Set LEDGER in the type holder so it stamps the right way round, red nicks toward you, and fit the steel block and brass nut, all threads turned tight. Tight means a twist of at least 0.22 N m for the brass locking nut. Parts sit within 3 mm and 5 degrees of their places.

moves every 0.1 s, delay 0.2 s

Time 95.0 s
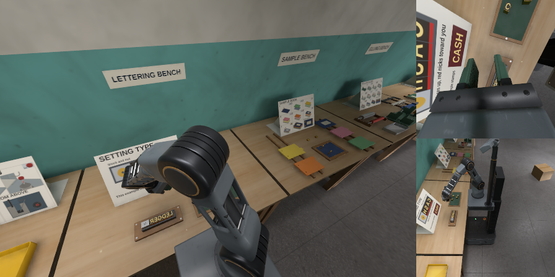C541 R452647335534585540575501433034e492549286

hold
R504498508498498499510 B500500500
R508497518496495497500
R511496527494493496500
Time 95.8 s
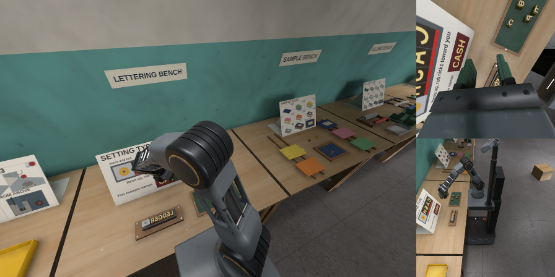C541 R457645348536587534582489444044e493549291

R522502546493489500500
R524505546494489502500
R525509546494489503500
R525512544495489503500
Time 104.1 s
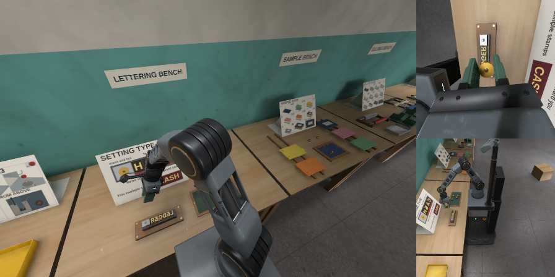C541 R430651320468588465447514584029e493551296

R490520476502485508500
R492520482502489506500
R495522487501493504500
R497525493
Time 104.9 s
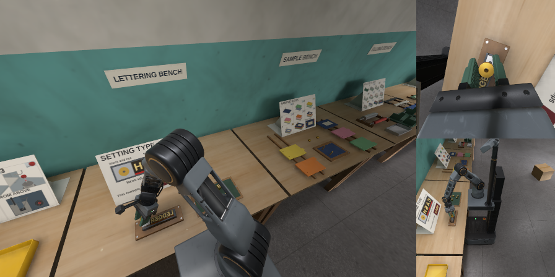C541 R422672303466585459423500564029e479560298

R500503501
R500500500
hold
hold
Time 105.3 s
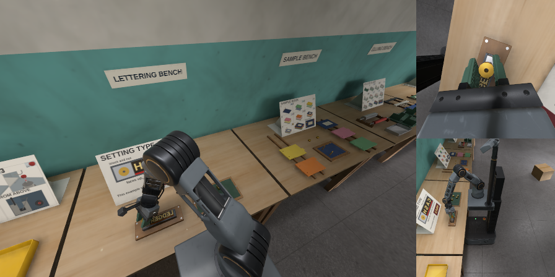C541 R422676303466585459423500564029e477562300

hold
R497502500
R494503500
R495504500
R499503500
R500503500
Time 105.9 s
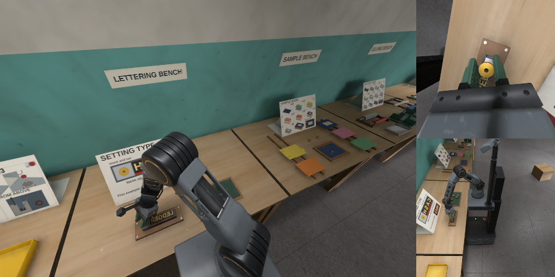C541 R421677303466585459423500564029e476563300

R500503500
R500503500
R500504500
R500505501
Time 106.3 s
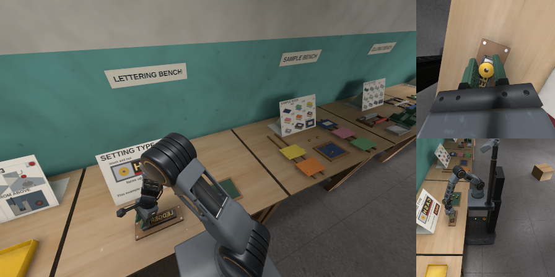C541 R421679303466585459423500564029e475564300

R500507501
hold
R500506500
hold
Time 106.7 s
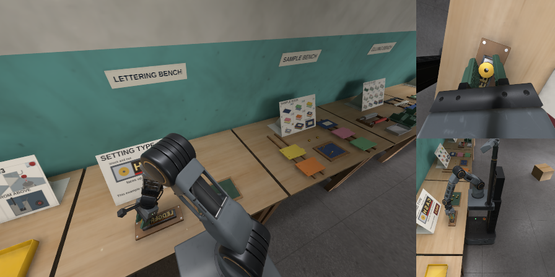C541 R420679304466584459423500564029e474565301

hold
R500500500500500500510
R500500500500500500509
hold
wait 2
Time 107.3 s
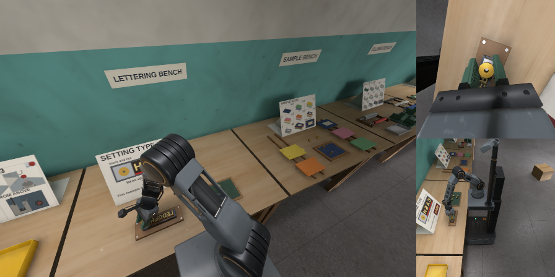C541 R421681303466584459423500564028e474566301

hold
R500501500504500497500
R501502501509500492500
R502503501513500489500
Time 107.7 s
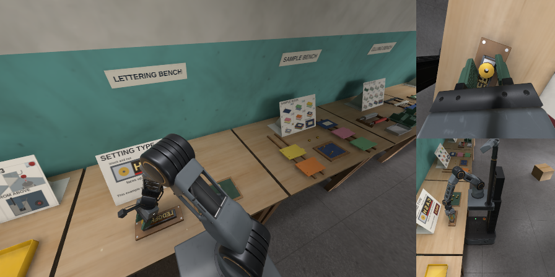C541 R421681303466584459423500564037e474566301

R502503502514500489500
R502503503514500489500
R502503503514500488500
R502503503514500488500
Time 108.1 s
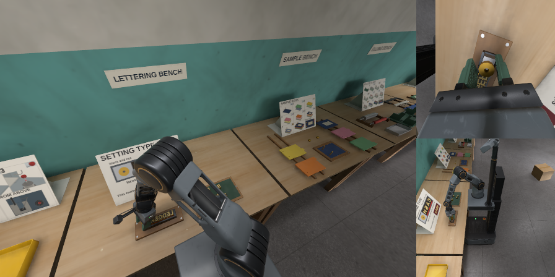C541 R421682304479594474423500564037e473564296

R503504503515500488500
R502503502512493492500
R500501501505481497500
R501500501501469499500
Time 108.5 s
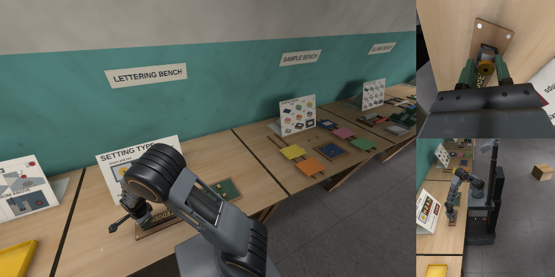C541 R423684305497600495423500564037e469565290

R501500501500459500500
R500500500500453500500
R500500500500452500500
R500500500500452500500
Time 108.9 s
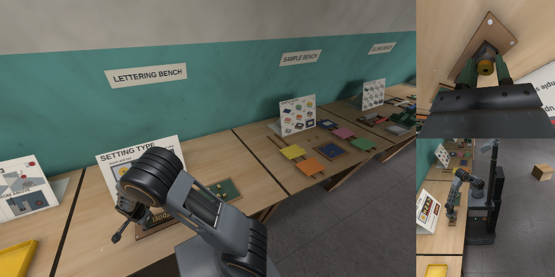C541 R423684306500600500403500524037e469565289

R500500500499452500500
R500500500499456500500
R500500500500464501500
R500500500500477501500
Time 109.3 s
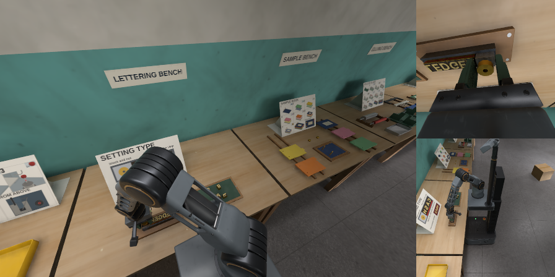C541 R423684306500600500413500451037e468565289

R500499500500490500500
hold
hold
hold
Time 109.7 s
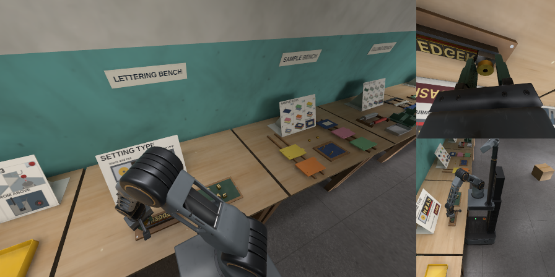C541 R422684306500600500436500423037e469565289

R501500500500500500478
hold
R500500500
hold
hold
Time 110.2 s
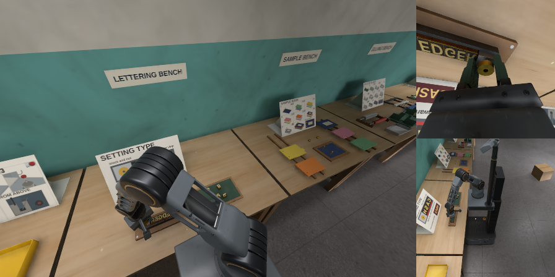C541 R423684306500600500436500423033e469565289

hold
R500500500500507500500
R500500500500520500500
R500500500500533500500
R500500500500544500500
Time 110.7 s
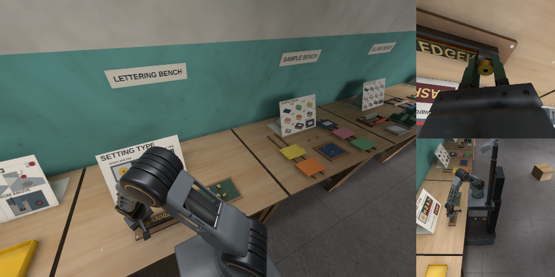C541 R423684306500600500433500426028e469565289

R500500500500550500500
R500500500500552500500
R500500500500553500500
R500500500500552499500
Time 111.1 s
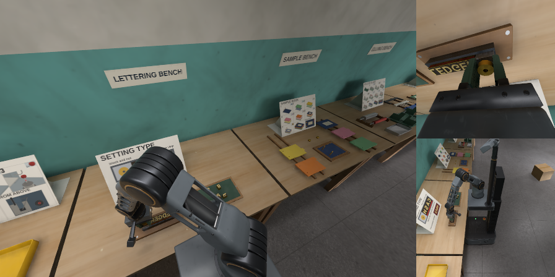C541 R423684306500600500405500469028e469565289

R500500500500551499500
R500500500501552500500
R500500500501552499500
R500500500500551500500
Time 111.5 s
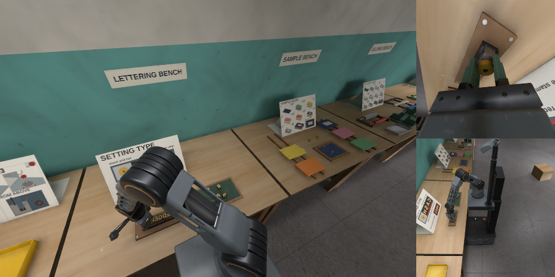C541 R422684306500600500417500555028e469565289

R500500500500552500500
R500500500500552500500
R500500500500552500500
R500500500500552500500
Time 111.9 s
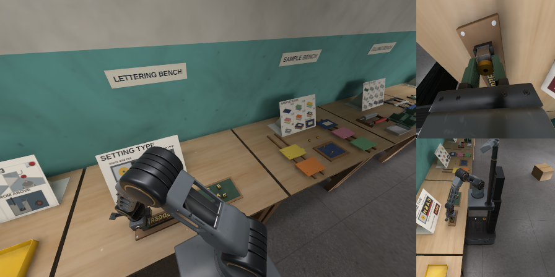C541 R422684306500600500481500598028e469565289

R500500500500552500500
R500500500500553500500
R500500500500553500500
R500500500500552500500
